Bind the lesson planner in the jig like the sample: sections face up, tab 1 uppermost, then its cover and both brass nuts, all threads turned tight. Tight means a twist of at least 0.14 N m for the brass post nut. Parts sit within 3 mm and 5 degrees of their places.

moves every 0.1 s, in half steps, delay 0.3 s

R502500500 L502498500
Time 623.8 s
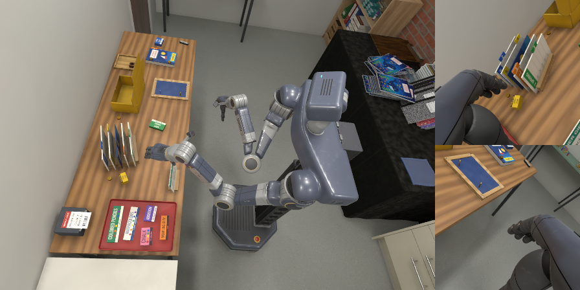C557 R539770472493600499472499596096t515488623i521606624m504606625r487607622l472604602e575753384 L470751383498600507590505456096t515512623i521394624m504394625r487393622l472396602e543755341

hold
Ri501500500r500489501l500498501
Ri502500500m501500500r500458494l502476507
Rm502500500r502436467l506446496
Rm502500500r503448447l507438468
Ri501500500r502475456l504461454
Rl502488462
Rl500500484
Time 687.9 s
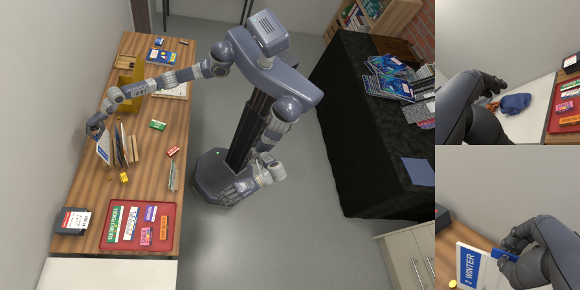C557 R384772418505587451403493478000t519545620i524558624m505558624r490541566l479539560e466745500 L543751341449582475574557536096t515512623i521394624m504394625r487393622l472396602e594782410

R502392500e478442490
R502400500e482444488
R504422501e486454489
R504446501
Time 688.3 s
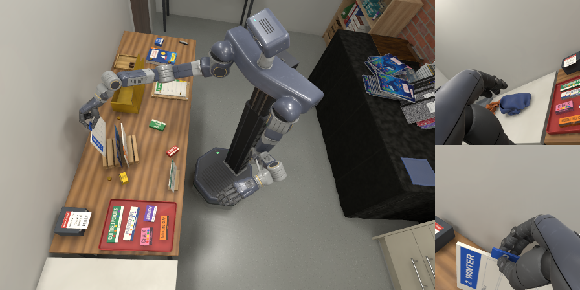C557 R384748418505587451403493478000t519545620i524558624m505558624r490541566l479539560e461735500 L543752341449582475574557536096t515512623i521394624m504394625r487393622l472396602e594783410

R502472500
R502490500
hold
hold
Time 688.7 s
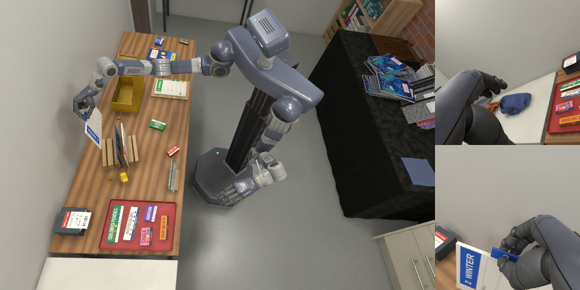C557 R384731418506587451403494477000t519545620i524558624m505558624r490541566l479539560e458725498 L543751341449582475574557536096t515512623i521394624m504394625r487393622l472396602e594782410

B500499496
B498496484
B496493467
B495490451
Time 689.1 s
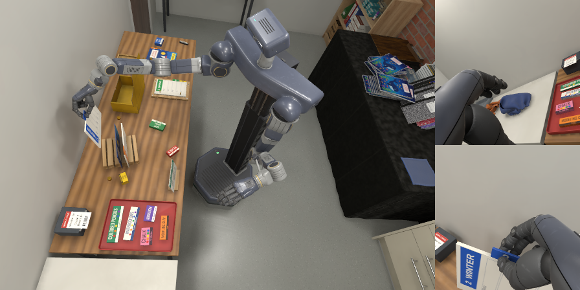C557 R384730418506587451403494477000t519545620i524558624m505558624r490541566l479539560e458724498 L543751341449582475574557536096t515512623i521394624m504394625r487393622l472396602e594782410

B494487441
B492485435
B492486434
B493487438
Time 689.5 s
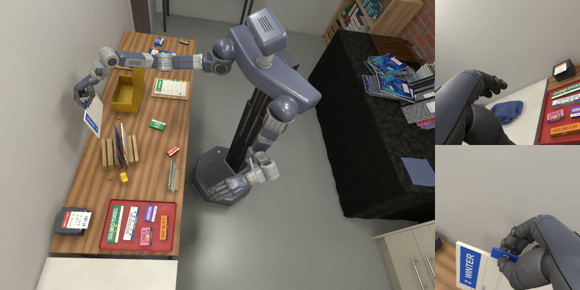C557 R380730438501587451401493486000t519545620i524558624m505558624r490541566l479539560e460724512 L532752347446582480577557529096t515512623i521394624m504394625r487393622l472396602e588782412

B494489448
B496492462
B498496479
hold
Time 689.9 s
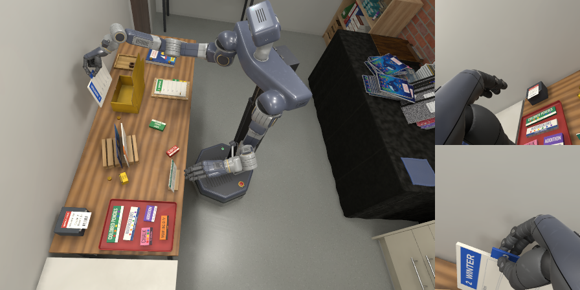C557 R376731486492587451400494506000t519545620i524558624m505558624r490541566l479539560e470724541 L507751367444582490581557513096t515512623i521394624m504394625r487393622l472396602e576782418

hold
hold
hold
hold
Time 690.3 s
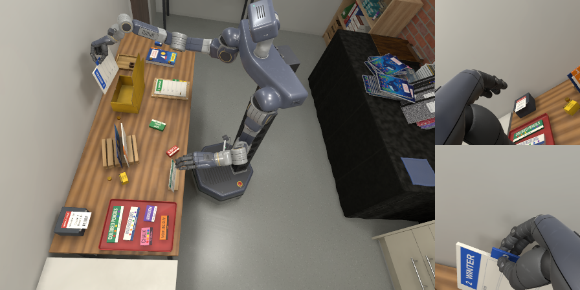C557 R378731504488587452401494513000t519545620i524558624m505558624r490541566l479539560e475724552 L499751375443582495582557507096t515512623i521394624m504394625r487393622l472396602e571782421

hold
hold
hold
hold
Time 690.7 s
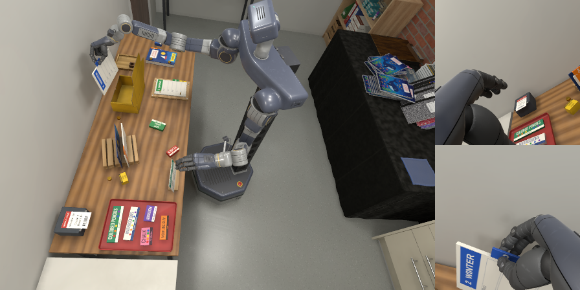C557 R378730503488587452401494513000t519545620i524558624m505558624r490541566l479539560e475724552 L500751374443582495582557507096t515512623i521394624m504394625r487393622l472396602e572782421

R517480509
R532462523
R548442536
R557430544
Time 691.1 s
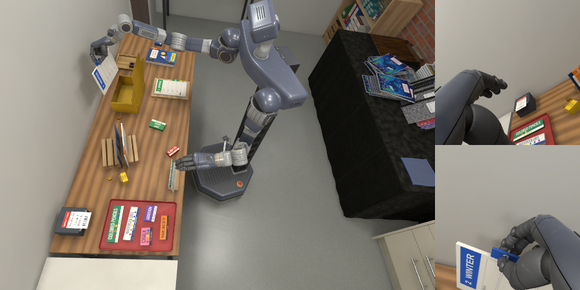C557 R378730503488587452401494513000t519545620i524558624m505558624r490541566l479539560e475724552 L499752374443582495582557507096t515512623i521394624m504394625r487393622l472396602e572782421

R562422547
R564424547e518470542
R568428550496502497500
R573436553495504493500
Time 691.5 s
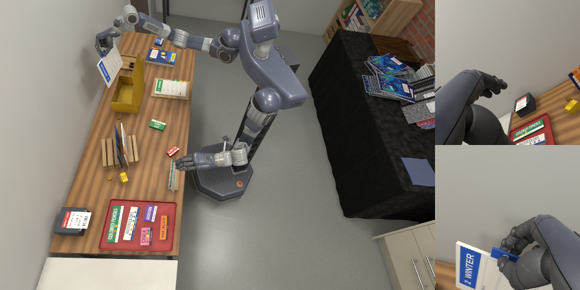C557 R386720510487587452401493514000t519545620i524558624m505558624r490541566l479539560e478723558 L500751374443582495582557507096t515512623i521394624m504394625r487393622l472396602e572782421

R579452556490508490500
R585470557485514485500
R587498558480520480500e539520540
R583524555474524475500e549542540
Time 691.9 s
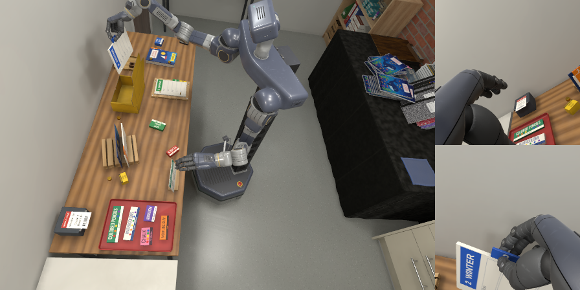C557 R401705521488586451401495516000t519545620i524558624m505558624r490541566l479539560e482718568 L500751374443582495582557507096t515512623i521394624m504394625r487393622l472396602e572782421

R578550550471526472500e553558533
R572566547469526470500e561564530
R565576545469528470500e572562530
R556582546471528472500e583556533
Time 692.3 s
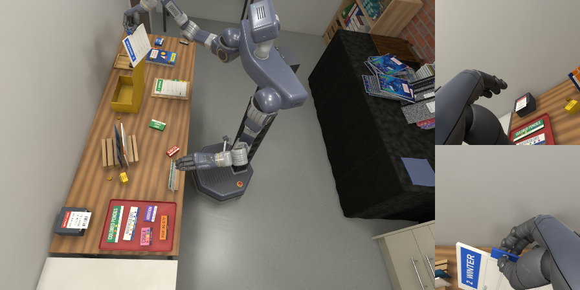C557 R419704533491579440405512529000t519545620i524558624m505558624r490541566l479539560e491723577 L500751374443582495582557507096t515512623i521394624m504394625r487393622l472396602e572782421

R550586544472526474500e580556520
R544586545472524474500
R536588544474522475500
R530592545476522477500
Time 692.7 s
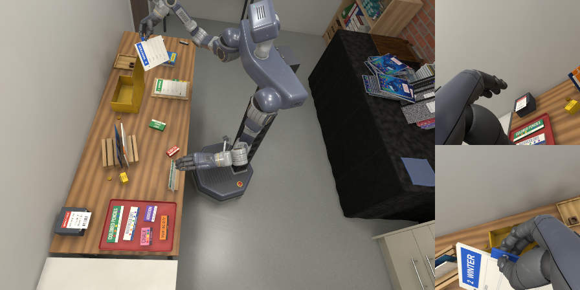C557 R432720543492565425418539542000t519545620i524558624m505558624r490541566l479539560e507737584 L499751375443582495582557507096t515512623i521394624m504394625r487393622l472396602e571782421

R528594546476522477500
R526594546478522477500e548548475
R526594546478522477500e545540476
R524594545478522479500e536538472
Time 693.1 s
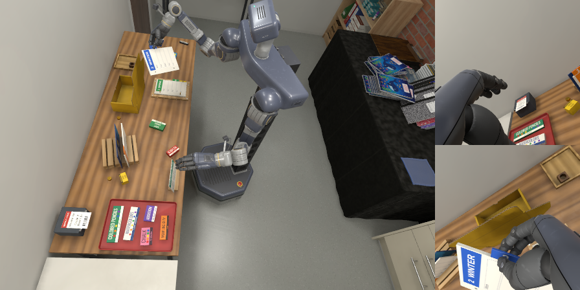C557 R440739553488551415435561545000t519545620i524558624m505558624r490541566l479539560e521751581 L500751375443582495582557507096t515512623i521394624m504394625r487393622l472396602e572782421

R524596545478520479500e525538468
R524596543478520477500
R524594543478522477500
R524594545478522477500
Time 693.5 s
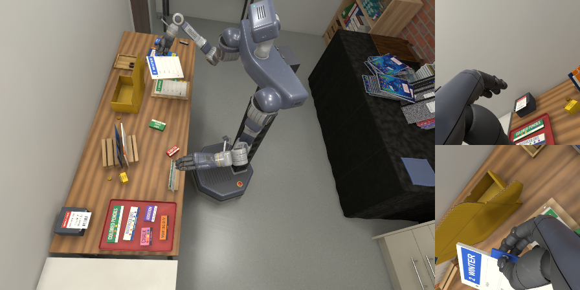C557 R445760563480537409454578542000t519545620i524558624m505559624r490541566l479539560e530761575 L500751375443582495582557507096t515512623i521394624m504394625r487393622l472396602e572782421

R524594545478522477500
R524594543478522479500
R523588541480520480500e503496505
R521582539481518480500e498490512
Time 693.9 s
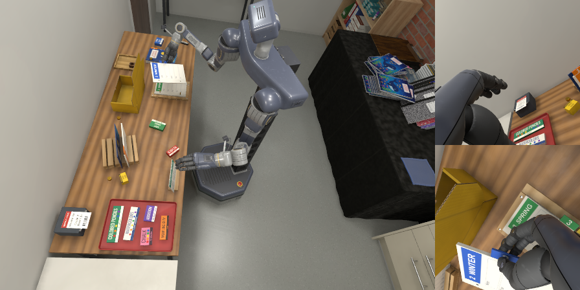C557 R449781573471525408474591532000t518545620i524558624m505559624r490541566l479539560e534767570 L499751374443582495582557507096t515512623i521394624m504394625r487393622l472396602e571783421

R517562530487516485500e492490511
R513542519490510490500
R508520510495506495500
hold
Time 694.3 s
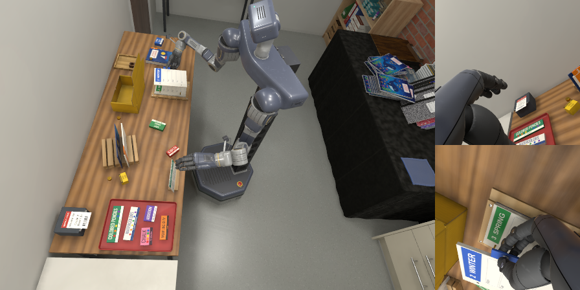C557 R453801583460515410493598519000t518545620i524558624m505559624r490541566l479539560e534766570 L500751375443582495582557507096t515512623i521394624m504394625r487393622l472396602e571783421

hold
hold
R503506496505500497500
R503514493509502496500
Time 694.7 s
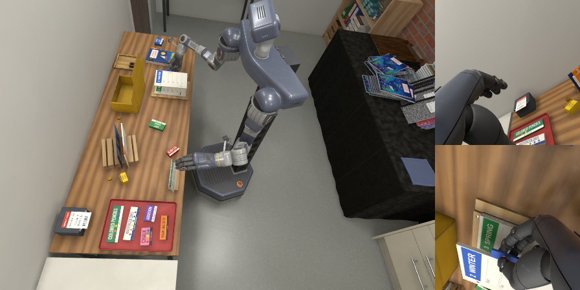C557 R455807586456512411498599515000t518545620i524558624m505559624r490541566l479539560e533765571 L500751375443582495582557507096t515512623i521394624m504394625r487393622l472396602e572782421

R503518493511504496500
R503518493511504498500
R503516494
R503518496
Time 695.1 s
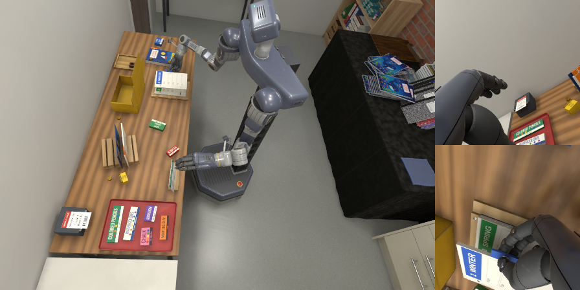C557 R455808585455516412500598518000t518545620i524558624m505559624r490541566l479539560e534766570 L499751375443582495582557507096t515512623i521394624m504394625r487393622l472396602e572782421

R500516498
R500512500
R500506498
R501504496
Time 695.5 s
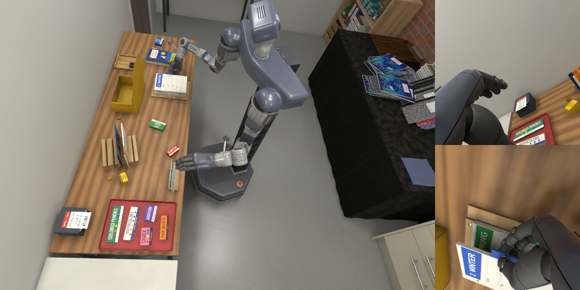C557 R455813584454521414501597523000t518545620i524558624m505559624r490541566l479539560e535768567 L500751374443582495582557507096t515512623i521394624m504394625r487393622l472396602e572782421

R503504496
R503502496
R502502498
R504504501
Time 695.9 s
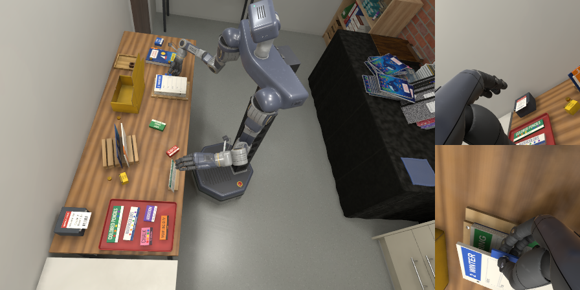C557 R454816584454521414501597523000t518545620i524558624m505559624r490541566l479539560e534768567 L499751375443582495582557507096t515512623i521394624m504394625r487393622l472396602e572782421

R502504500
R500504500
R502510498
R502514498
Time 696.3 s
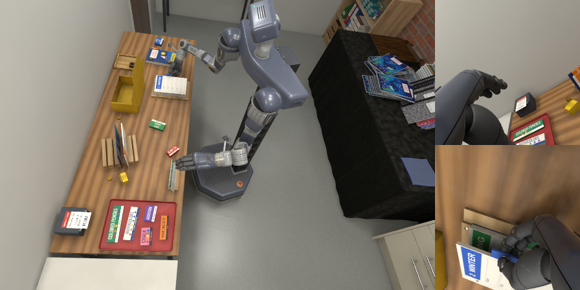C557 R455817584454521414501597523000t518545620i524558624m505559624r490541566l479539560e534768567 L500751375443582495582557507096t515512623i521394624m504394625r487393622l472396602e572782421

R502510498
R502502498
hold
hold
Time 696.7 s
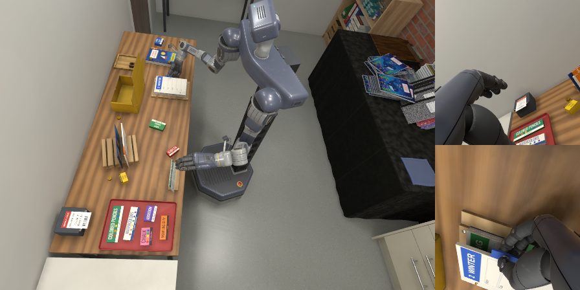C557 R454819584454521414501597523000t518545620i524558623m505559624r490541566l479539560e534768567 L500751375443582495582557507096t515512623i521394624m504394625r487393622l472396602e572782421

Rt501512494i499494498m500494497
R502498498502500500500t501500500i500499500m500499500
R502500498508502500500t500499500i500502500m500501500
R502504498518500500500t500498500i500503500m500503500
R503508496529500499500
R501510494535500499500e513530454
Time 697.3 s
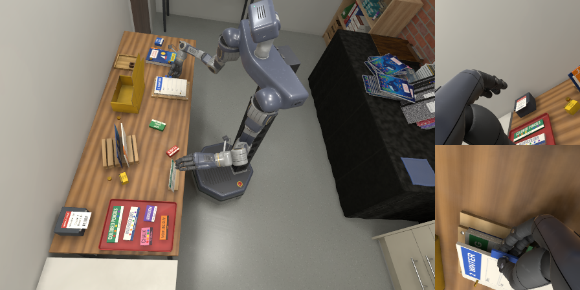C557 R454820584454522414501597524000t518543621i524558624m505560624r490541566l479539560e534768567 L500751375443582495582557507096t515512623i521394624m504394625r487393622l472396602e572782421

R501510494535500501500e506532446
R501510496531500500500e503524454
R498508502520500500500i500498500m500506503e497512473
R492508509512500500500i500497500m500508504e491504492
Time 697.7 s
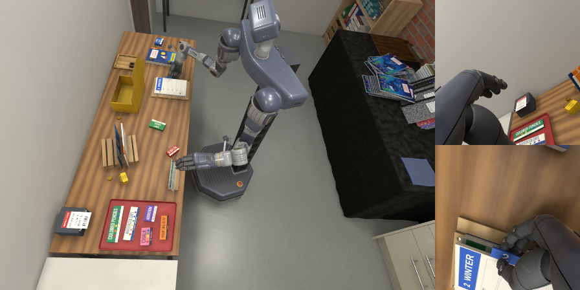C557 R454822584454538420502591542004t518542621i524561624m505560623r490541566l479539560e537773561 L500751375443582495582557507096t515512623i521394624m504394625r487393622l472396602e572782421

R485508515t500502499m500510504e486496508
R480506517m500509504
R480500517t500502499m500510503
R483494515i499497499m500510503
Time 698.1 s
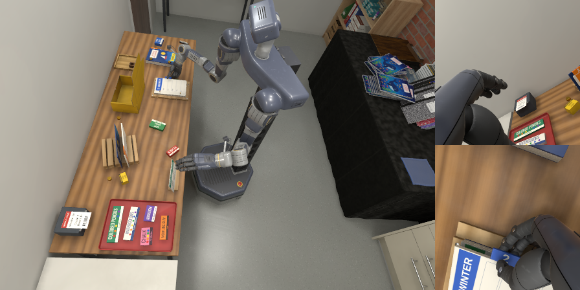C557 R454824585454551428502582557003t518540621i524560624m505558622r490541566l479539560e537776554 L500752374443582495582557507096t515512623i521394624m504394625r487393622l472396602e572782421

R488472512
R495448507500500500500t499495501i500501500m500499500
R502422498502498500500t498492503i500504501m501495499
R505408483504494503500t498491503i500505501
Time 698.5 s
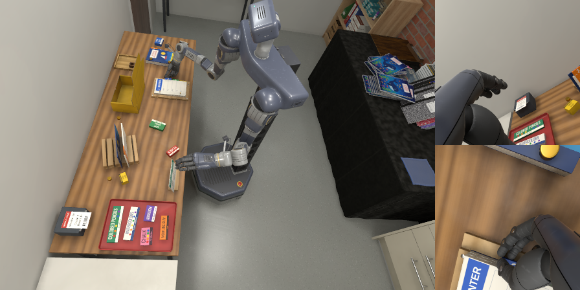C557 R449824588454551428501582557005t518542620i524558624m505567625r490541566l479539560e533774558 L499751374443582495582557507096t515512623i521394624m504394625r487393622l472396602e572782421

R506422448507484507500t498493503i500504502
R507450414510476510500e523520466
R508470396514470513500t499497501
R509480392515468515500
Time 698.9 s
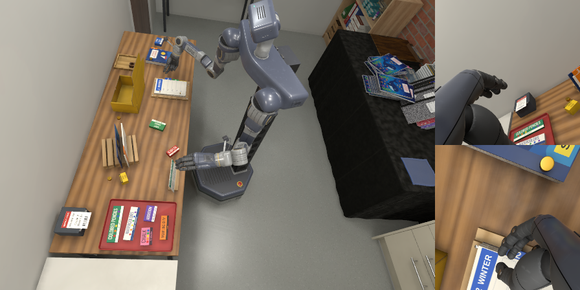C557 R449809588455552428500581559012t517535623i524561624m506564625r490541566l479539560e533773560 L500751375443582495582557507096t515512623i521394624m504394625r487393622l472396602e572782421

R507484389513470515500e515528425
R509484390513470515500
R509486390515468515500
R509484392515470515500
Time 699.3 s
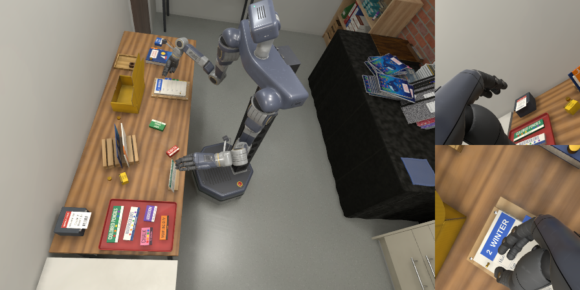C557 R450801567465556425480574565017t516531624i524563626m506563625r490541566l479539560e538778549 L500751374443582495582557507096t515512623i521394624m504394625r487393622l472396602e572782421

R509484390514470513500
R509484392514470513500
R507486391516470513500
R503486391515470515500
